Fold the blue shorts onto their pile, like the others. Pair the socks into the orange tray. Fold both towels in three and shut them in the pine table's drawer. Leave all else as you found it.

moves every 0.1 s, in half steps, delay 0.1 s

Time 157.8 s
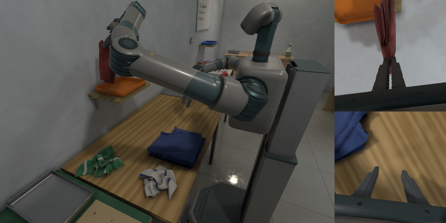C529 R532647538469594486459500591058e623579595 L414534491426557536457500410007e466528389

hold
L506498495500494500500
L512498492500488500500
L520500490500480500500
L528504489500474500500
L531508486500468500500
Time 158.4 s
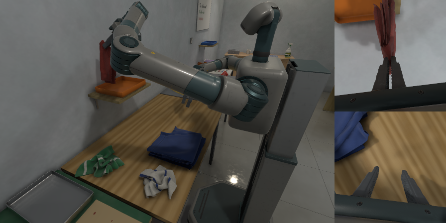C529 R532647538469594486459500591058e623579595 L417535490422557527467500406007e467527392

L531512486500466500500
L531520486499466499500
L529528488500468497500
L525538491500476500500
L516544494500484500500
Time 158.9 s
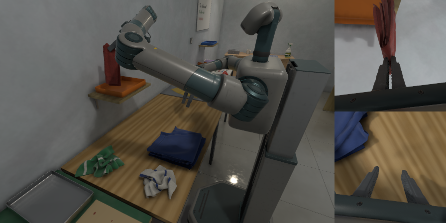C529 R532647539469594486459500591058e623579595 L423539489419557511487500401006e469526400

L510550496
L504550499e491524505
L505550506500500497500e493524507
L506548516500502494500e494524511
L507544526499506493500
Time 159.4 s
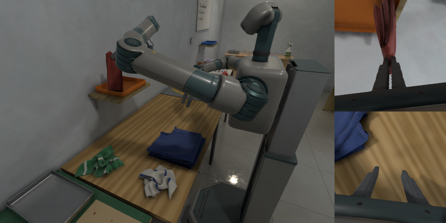C529 R531647538469594486459500591058e623579595 L424551490419559509489500401006e468531402

L505540533499508493500
L504540537499510490500
L505538536499510490500
L505538536499510490500
L504540534499512490500
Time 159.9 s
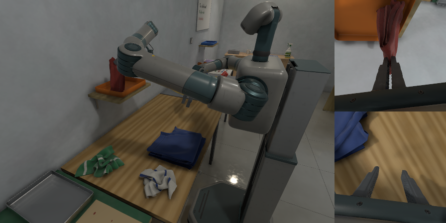C529 R532647538469594486459500591058e623579595 L425560499424564513482500402006e467535406

L504542534499512490500
L505540536499514490500
L505540536499514490500
L505540536498514489500e500522518
L504540534498514489500e502518520
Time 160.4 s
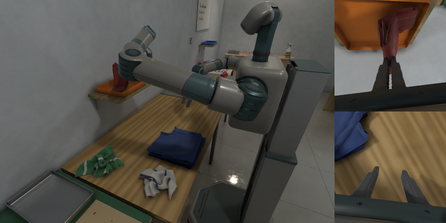C529 R532647538469594486459500591058e623579595 L425568506430569519474500403006e467540410

L505540536498514489500
L505538536498516489500
L506538537496516487500
L506536537496516487500
L506538537496516487500
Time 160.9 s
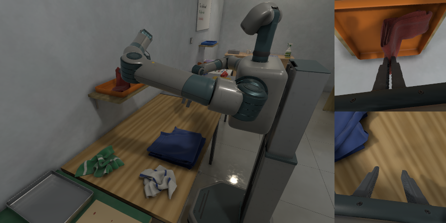C529 R532647538469594486459500591058e623579595 L426576514439576524464500407006e467544415

L508538539496518487500
L508536539495518488500
L508534539495518488500
L508534539494518487500
L509534540494520487500
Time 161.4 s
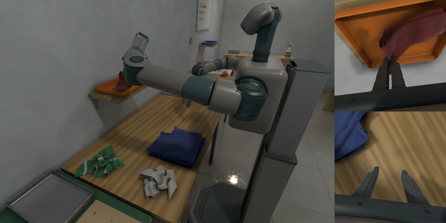C529 R532647538469594486459500591058e623579595 L428585524451583527451500413006e469549421

L509534540494520487500
L509534540492520488500
L509532537492520488500
L508526533494518490500
L509518525495514491500
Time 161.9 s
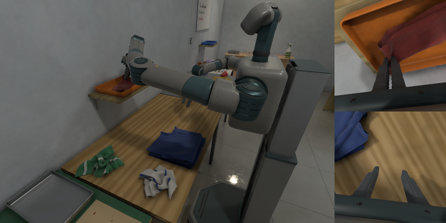C529 R532647539469594486459500591058e623579595 L429592532462588528441500420006e473552431

L506510513
L504504504
L501500499500502500500
hold
hold
hold
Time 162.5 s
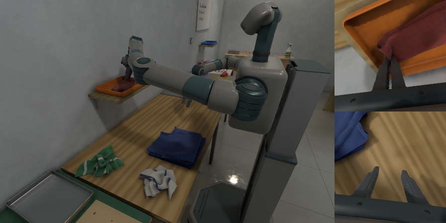C529 R531647538469594486459500591058e623579595 L430593534465589528438500422006e474552434

L499502493500500500508
L498504489500500500532
L497496484
L497484481
L499482484
L501482489500500500505
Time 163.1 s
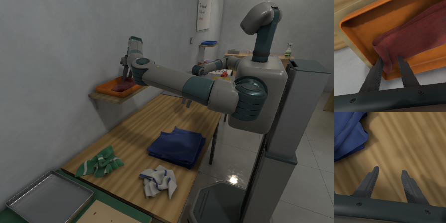C529 R531647538469594486459500591058e623579595 L429593532465589528438500422038e473552432

L505468490499500499500e508476509
L508446488497500497504e512462511
L511430482496500496500
L513424475495500494504
L510426467493498493500
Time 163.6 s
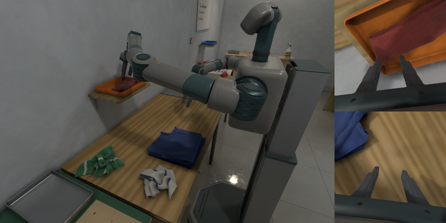C529 R532647539469594486459500591058e623579595 L430582529467591526438500422051e475545432

L511428458494496490503
L510432451494494490500
L510436445492492488503
L509440441491490487500
L508444437490490485500
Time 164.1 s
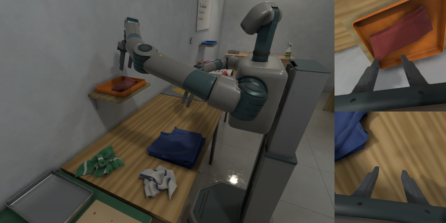C529 R531647538469594486459500591058e623579595 L432568520473594520441500419057e477536431

L507450432490488485500
L508454431490488485500
L508462437491488487500
L506472447494490490503
L505482466
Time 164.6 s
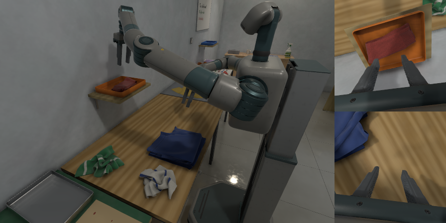C529 R532647538469594486459500591058e623579595 L432560508480597512447500415059e478530429

hold
hold
hold
hold
hold
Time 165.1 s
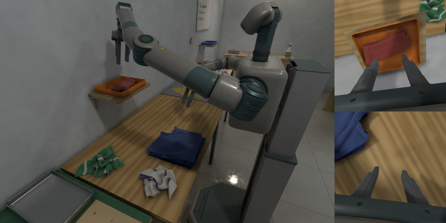C529 R532647538469594486459500591058e623579595 L433559506482598511449500414060e477529428

hold
hold
hold
L503500495
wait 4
B496505500
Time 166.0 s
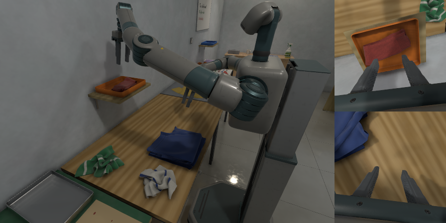C529 R532647538469594486459500591058e623579595 L433559506482598511449500414060e477530428

B490513500
L503496492500500500500 B483523500
B476531501
B470539501
B465545501
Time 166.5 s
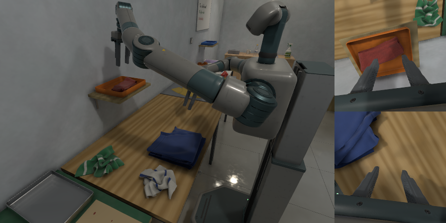C529 R535646522469594485458500591058e626579579 L436559489482598511449500414060e480529411

B462550501
B461552501
B460553501
B460552501
B462549501
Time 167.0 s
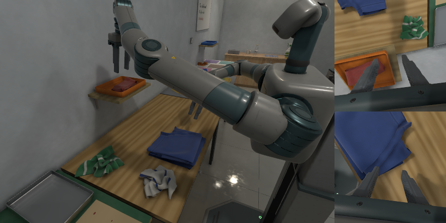C529 R541647488469594486458500591058e632579545 L442559455482598511449500414060e488529378

B466545501
B470539500
B476532500
B483523501
L501500501 B490514501
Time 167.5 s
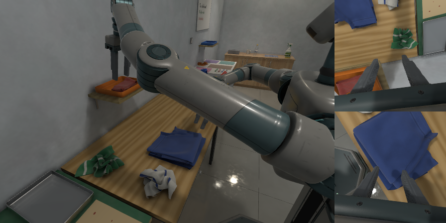C529 R546646464469594486458500591058e637579522 L447559430482598511450500414060e493529354

hold
hold
hold
hold
hold
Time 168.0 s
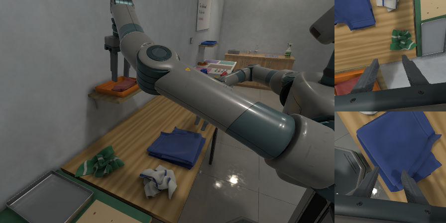C529 R546647463469594485458500591058e637579520 L447559430482598510450500414060e493529352

hold
hold
hold
hold
hold
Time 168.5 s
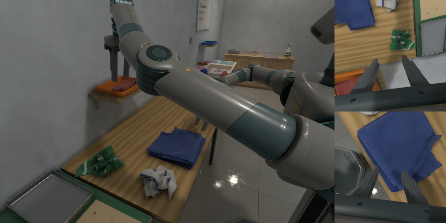C529 R546647463469594485458500591058e637579520 L447559429482598511450500414060e493529352

hold
hold
hold
L505516488499500499500
L507534478498498494500
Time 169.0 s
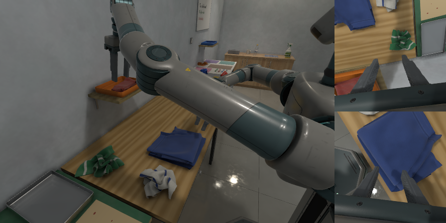C529 R546647463469594485458500591058e637579520 L448559429482598510450500414060e493530352

L508562464495496491500
L508580452494494487500e467542460
L512594447491494484500e469544453
L515598444493494483500e469536450
L517600444493496483500e470544454
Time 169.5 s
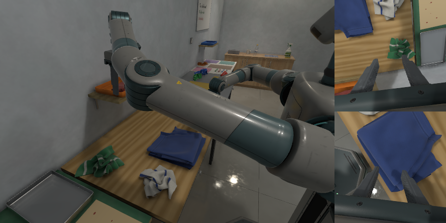C529 R546647463469594485458500591058e637579520 L449576421490599505453500412060e486538342

L516600446493496483500e474548453
L515600444493494483500
L513598446493494483500
L511582452494494484500
L509564462495496488500
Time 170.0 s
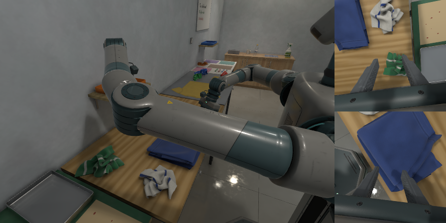C529 R546647463469594485458500591058e637579520 L451597410502600499456500410060e480549332

L508536476496498493500
L505518488
hold
hold
L502498496
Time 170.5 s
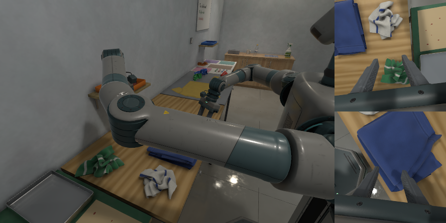C529 R546647463469594485458500591058e637579520 L452602408505600498457500410060e479552331

hold
R493496493 L509502492
R481496488 L522512483
R460492476 L543526470500500500497
R442490466 L565542456
R426488456500500503497 L580552445e486536424
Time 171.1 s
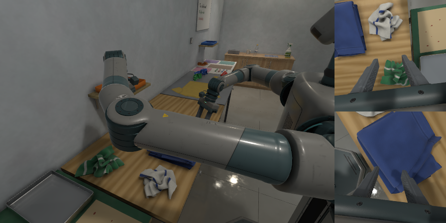C529 R542646461469594485458500591058e630581520 L456604405504600498457500410057e477555324

R421488453 L587556438
R418488453500502503497 L590556439501500499497
R419488454500502503500 L593556439
R418488453e402508477 L593558439
R418486453500500503500e404504473 L593558439
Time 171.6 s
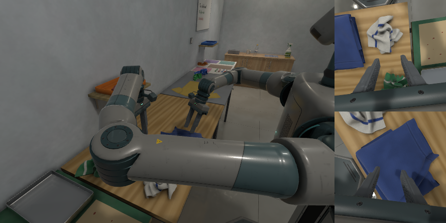C529 R524644451468593485459500591054e610584516 L476617392503600499457500410054e475563308

R418486453500500503497e407502471 L593558439499500499496
R419488451 L591558440
R426488456 L584554444
R438490464500500503500 L571544453
R457492476 L549530467
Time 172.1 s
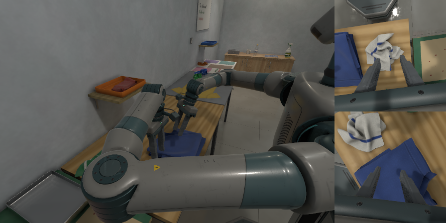C529 R508642443467593485458500591051e591584510 L492628381503600498457500410050e476571298

R477494486 L528514483
R492496494 L512504492
L506500498
hold
hold
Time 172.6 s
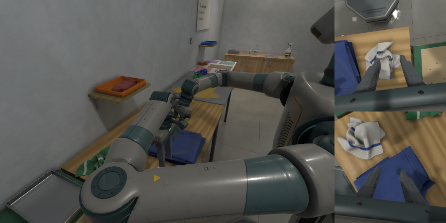C529 R504641441466593485458500591051e588585509 L496631378504600498457500410050e476572296

hold
hold
R503498500 L503498500
L501498501
R503498500
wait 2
R500498497500494500500 L503502497500508500500
R498498494501486499497 L503506495501516501500
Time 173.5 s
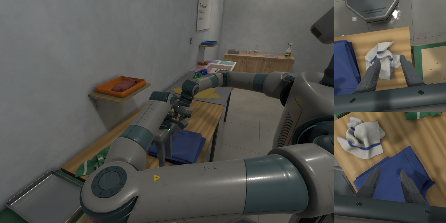C529 R504641441466593485458500591051e589585509 L496631378504600498457500410050e476572297

R495500491502474496500 L502512490503526503500
R492500488503464495500 L502514487503534503500
R489500488503458495500 L502518487504538504500
R488500487504456496500 L502518487504540504500
R488502487503456497500 L502520487504540504500
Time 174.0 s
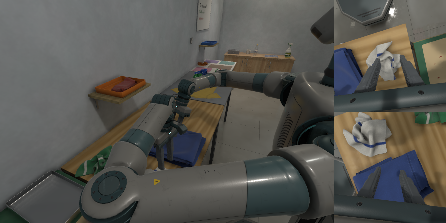C529 R502642439473594479440500580048e585584507 L496634376502600499439500421050e476574294

R490502485503456497497 L503520489504538504500
R491504487504458496497 L503520489504538504500
R490504485504458496500 L505520490504538504500
R490506485506456498500 L503520492504538504500
R491506484504456499500 L503522492505536503500
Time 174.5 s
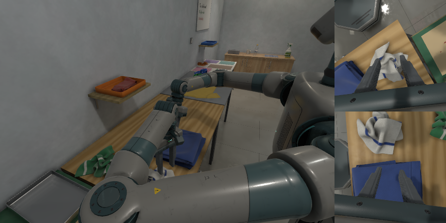C529 R500643436483595475418500557045e579583504 L496639374499600502419500441050e477577290

R492508485504456499500e464494478 L505522493505534503500
R492508485504456499500 L505522493505534503500
R491508487506456498500 L505524493505534503500e504508478
R492508485504456499497 L505524493507534502500e506510473
R491510484504456499500 L505524493507532502500
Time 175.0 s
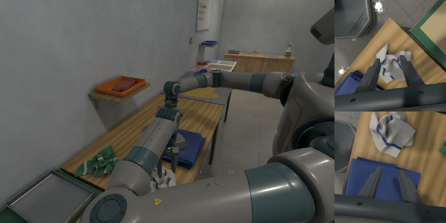C529 R497645434493596474404500528045e572582499 L497644373498600506407500463050e478579286

R494512484504458499500 L504524496507532502500
R492512485506458500500 L504524496507532502500
R492512485506456500500 L504526496507530502500
R492512485504456502500 L504526496507530502500
R494512484504456502500 L506524498507530502500
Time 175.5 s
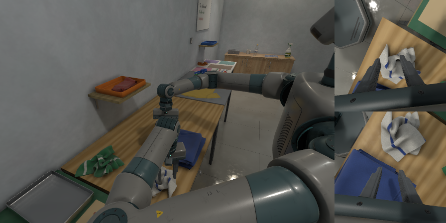C529 R495648431501597476400500497042e565582494 L497649372499599511401501486050e479583281

R494512484504456502500 L506526498507528502500
R494514484503456500497 L506526498506528500500
R494514484503456500500 L504526499506528500500
R494516484503456500500 L504524499506526500500
R495516483504456502500 L504524499507526499500
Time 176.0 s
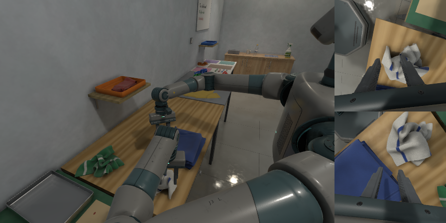C529 R494651427508598480406500465039e559583488 L498655372501599516400500507050e481586277

R495516483503456503500 L504522499507524499500
R495516483503456503500 L504520502507524499500
R495518483501456501500 L505520503507522499500
R495520483501456501500 L505518503507522499500
R495522483501456501500 L505518503507522499500
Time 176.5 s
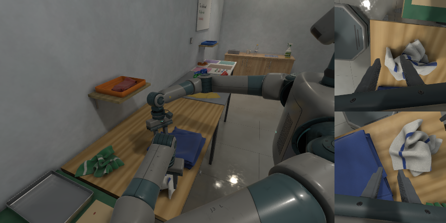C529 R492655424513598485422500437039e553584482 L499660372505598520403501524050e482589274

R495524483503456503500 L507520505507522499500
R495530483503456503500 L507524505507520499500
R495540483503456503500 L508532506507520499500
R497554484501458501500 L507540507506520498500
R496576487500468503500 L509556510504516499500
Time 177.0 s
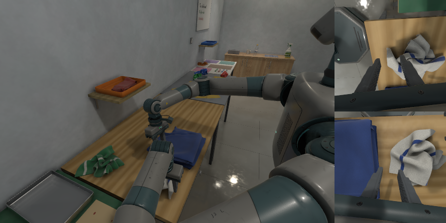C529 R491661420516598490446500416039e549587475 L500666373510597524408500538050e484592273

R499592493500480503500 L509572510e505534514
R502592496 L509570510
R501574499 L507556507
R503546500 L504532504
hold
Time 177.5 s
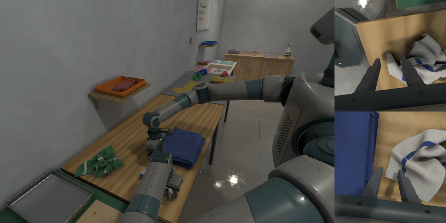C529 R490679419516598492456500410039e549596471 L501679374512596524410500544050e485598275

R503504500500500500500 L503504500
hold
hold
L501498501
hold
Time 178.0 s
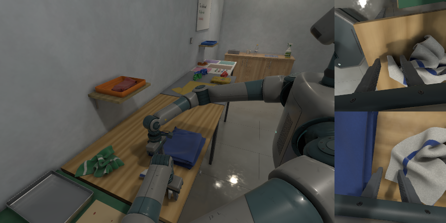C529 R490680418516598492456500410039e549597471 L501680375512596524410500544050e485599275

hold
R503498503 L503496503
hold
hold
L501498501
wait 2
L503500500
R503502500 L503502500
R503504500 L503504500
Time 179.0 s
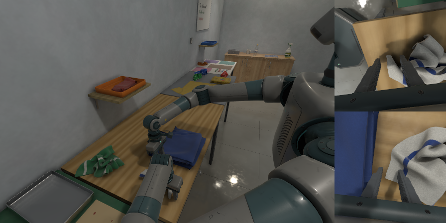C529 R490680419516598492456500410039e549597471 L501680375512596524410500544050e485599275

R503506500 L503504500
R501506499 L501506501
R503506500 L501506501
R503506500 L501506501
R501506501 L503504500
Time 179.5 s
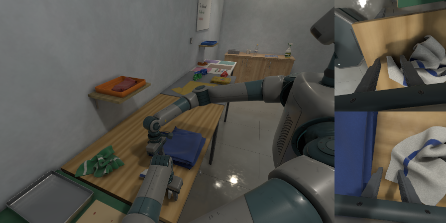C529 R490682419516598492456500410039e549598470 L501681375512596524410500543050e485600276

R501506501 L503504500
R503506500 L503504500
R503504500 L503504500
R503504500
hold
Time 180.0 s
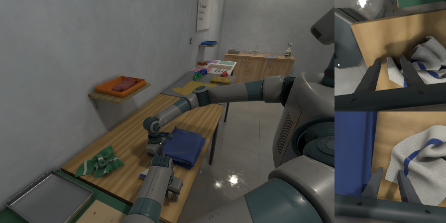C529 R490683419516598492456500410039e549598470 L501683375512596524410500544050e485600276

hold
R503502500500500500491 L500498500500500500490
hold
hold
L501500501
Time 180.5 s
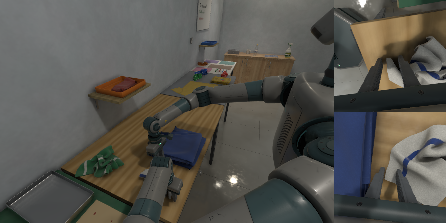C529 R490683419516598492457500410030e549598470 L501683375512596524410500544040e485600276

R503504503500500500490 L501502501500500500490
R501504501500500500490
hold
L503502500
R503506503501500499494 L503504500500500500490
hold
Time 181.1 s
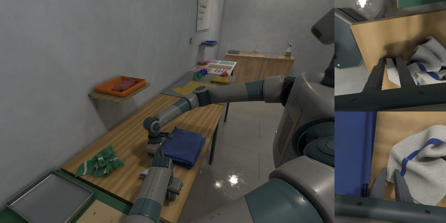C529 R490683419516598492457499410020e549598470 L501683375512596525410500544021e485600276

R503504503 L501504501500500500497
hold
R503504503500500500494 L501504501500500500491
R503506503
L501504501500500500494
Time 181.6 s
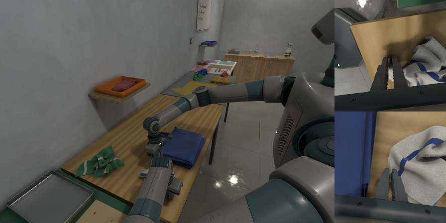C529 R490683418516598492457499410007e549598470 L501683375512596525410500544012e485600276

R503504503 L501502501500500500494
hold
L501504501
hold
hold
R503506503 L503502500
hold
hold
R503504503 L501504501
hold
hold
hold
hold
R503506503
L503502500
hold
R503504503
L503504500
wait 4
R503506503
hold
hold
R503504503
hold
